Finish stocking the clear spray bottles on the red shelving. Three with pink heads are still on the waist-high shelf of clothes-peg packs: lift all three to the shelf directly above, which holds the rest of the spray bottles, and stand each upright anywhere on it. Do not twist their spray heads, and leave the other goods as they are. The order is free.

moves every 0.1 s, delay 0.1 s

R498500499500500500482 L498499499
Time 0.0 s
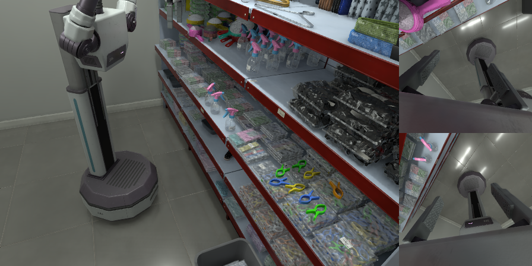C536 R475576552500600500472500404104e413515532 L474584652500600500472500404104e415517671

R504507496500498499500
R514519492501495497500
R526532487502491494500
R534541484503489491500
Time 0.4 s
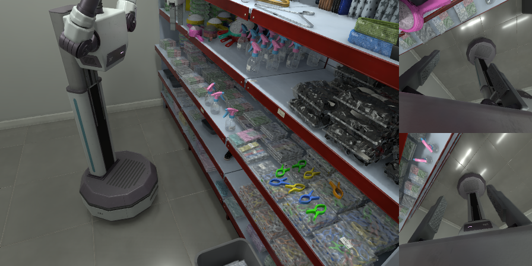C536 R478580551502600501477501403086e415516529 L474584652500600500472500404104e415517671

R537545483503488489500
R536547485503488488500e521525455
R534548487504489487500e518527457
R532549488504490486500e516529458
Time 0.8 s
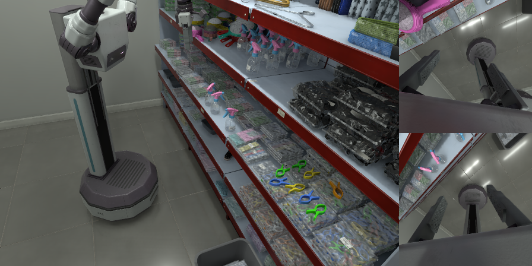C536 R493598545515599506493507401086e425525511 L475584652500600500472500404104e415517671

R531550488504491485500e515533459
R529551488504491484500e514535462 L499499499
R528553489504491483500e513538463
R527553490504492483500e513541465
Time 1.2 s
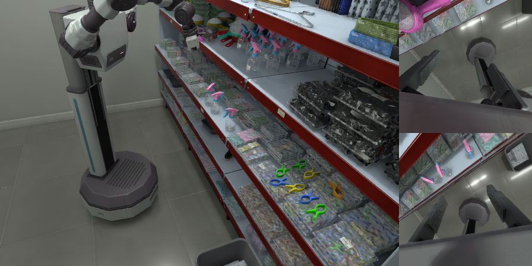C536 R504615542530595514505513401086e432536496 L474584652500600500472500404104e415517671

R525553492504492482500e512544467
R523554493504493482500e511548469
R521554494504494482500e510552472
R520555494504495481500e509556474
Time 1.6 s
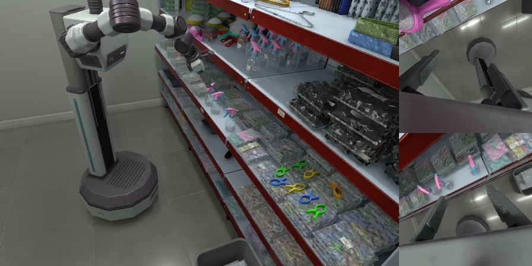C536 R515636539548585523519516403086e437552484 L475584652500600500472500404104e415517671

R519555495503495480500e507560477
R516555496502496480500e505566480
R514555498502498480500e501579481
R513556498501499479500e498584487 Le502500499
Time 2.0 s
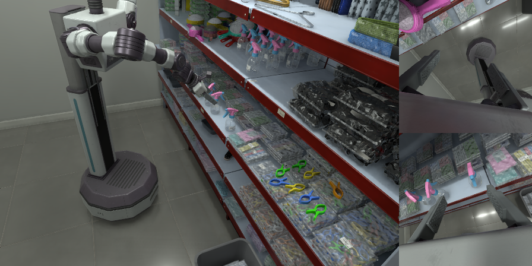C536 R523660538567567531530514406086e440575475 L475584652500600500472500404104e415517671

R511555499500501478500e494587494
R509553500499503478500e493585505
R506549501499504480500e489583512
R505542500498504483500e488574518
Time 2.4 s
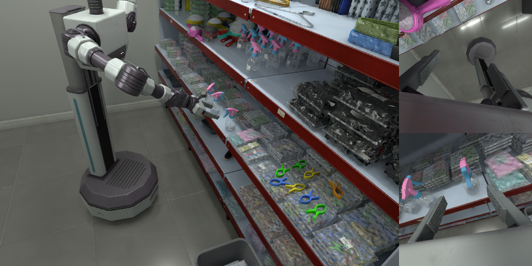C536 R528681538583547530531507405086e439606472 L475584652500600500472500404104e415517671

R502532501498504486500e490557520
R500522501498503489500e495540520
R499512502499502492500
hold
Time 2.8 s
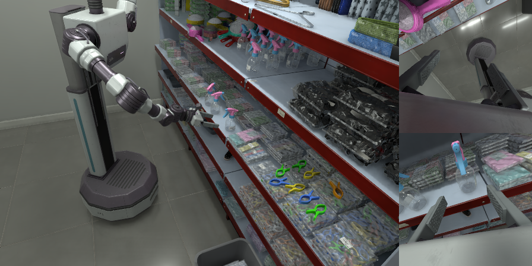C536 R529694538591533526527500404086e435629479 L474584652500600500472500404104e415517672

R499501501
hold
hold
hold
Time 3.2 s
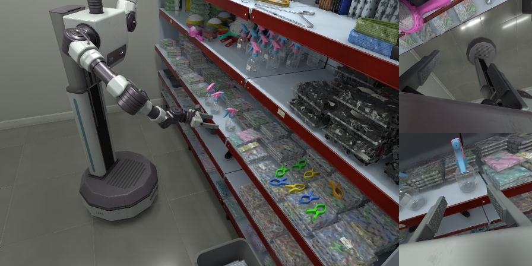C536 R529695539592531525526500404086e435632481 L475584652500600500472500404104e415517672

hold
R499498499
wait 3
R508501501
R519503503
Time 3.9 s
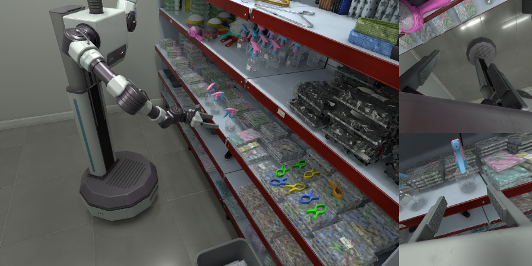C536 R529694539592531525526500404086e435632481 L475584652500600500472500404104e415517672

R530506506
R536507507
R537507507e516507536
R534505507
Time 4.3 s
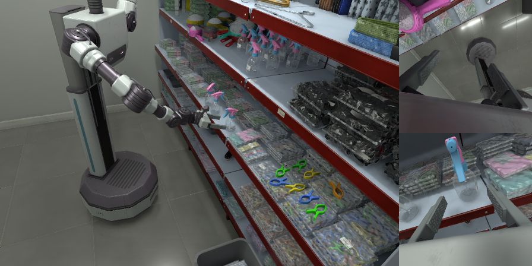C536 R539697541592530525527500404086e438635489 L475584652500600500472500404104e415517672

R528503506
R521503504
R515502503
R509501502
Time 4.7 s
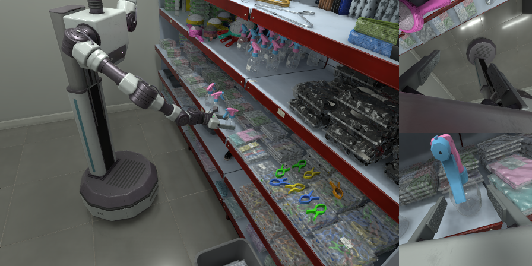C536 R551699544592530525527500404086e442637502 L475584652500600500472500404104e415517671

R504500501
hold
hold
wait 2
R498498499500500500467
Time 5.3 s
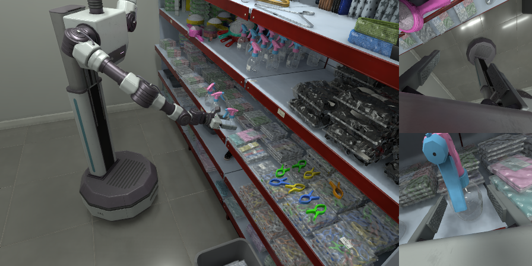C536 R554700545592531525527500404086e442639506 L475584652500600500472500404104e415517671

hold
hold
hold
hold
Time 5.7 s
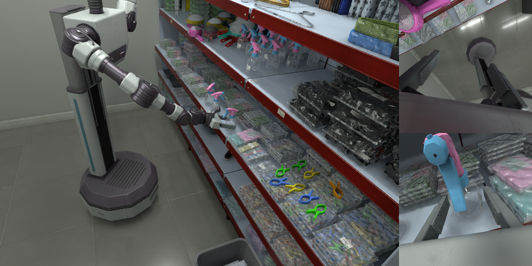C536 R554699545592531525527500404068e443639506 L475584652500600500472500404104e415517671

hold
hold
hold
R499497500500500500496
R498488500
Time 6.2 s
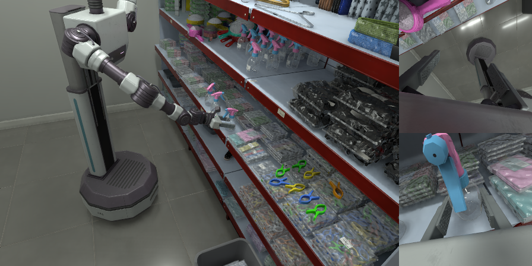C536 R554699545592531525527500404056e443639506 L475584652500600500472500404104e415517671

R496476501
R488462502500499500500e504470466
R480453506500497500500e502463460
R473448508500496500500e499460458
